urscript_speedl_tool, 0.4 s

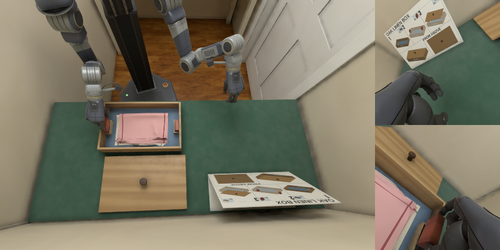R -360 836 294, -8 99 -13, 2 -13 -99, 36, tips 15 12 124, 15 81 125, 6 45 63, -10 43 56, -22 41 51. L 227 762 417, 0 100 0, -32 0 95, 30, tips 15 -24 124, 24 -69 126, 6 -69 125, -10 -40 66, -21 -39 59. Base. Camera 1735, 5 94 33, 100 -5 0

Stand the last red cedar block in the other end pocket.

speedl(in_tool([-0.013, -0.006, 0.019, 0.02, 0.01, 0.00]), a=5) # right
rq_move(200) # right
set_thumb([0.000, 0.000, 0.000]) # right
set_index([0.000, 0.000, 0.000]) # right
set_middle([0.000, 0.000, 0.000]) # right
set_ring([0.000, 0.000, 0.000]) # right
set_little([0.000, 0.000, 0.000]) # right
speedl(in_tool([0.000, 0.000, 0.000, 0.00, 0.00, 0.00]), a=5) # left
rq_move(174) # left
set_thumb([0.000, 0.000, 0.000]) # left
set_index([0.000, 0.000, 0.000]) # left
set_middle([0.000, 0.000, 0.000]) # left
set_ring([0.000, 0.000, 0.000]) # left
set_little([0.000, 0.000, 0.000]) # left
set_base([0.000, 0.000, 0.000])
